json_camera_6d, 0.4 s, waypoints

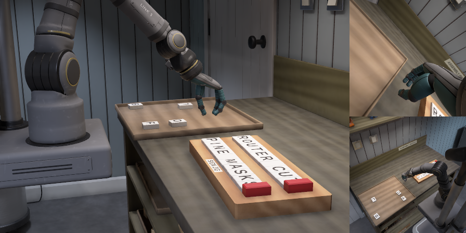R 96 -15 1361, 2 97 22, 98 -7 20, 18, tips 13 24 104, 18 54 106, 3 55 105. Base. Camera 369, -3 -97 -23
{"arm": {"position": [0.096, -0.015, 1.361], "rotation": [-0.206, -0.214, 0.955, 0.978, -0.066, 0.197], "gripper": 0.018, "thumb": [0.013, 0.024, 0.104], "index": [0.018, 0.054, 0.106], "middle": [0.003, 0.055, 0.105]}, "base": [0.000, 0.000, 0.000]}

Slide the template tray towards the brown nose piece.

{"arm": {"position": [-0.015, -0.041, 1.484], "rotation": [-0.214, -0.213, 0.953, 0.976, -0.074, 0.203], "gripper": 0.018, "thumb": [0.013, 0.024, 0.105], "index": [0.018, 0.054, 0.105], "middle": [0.004, 0.055, 0.105]}, "base": [0.000, 0.000, 0.000]}
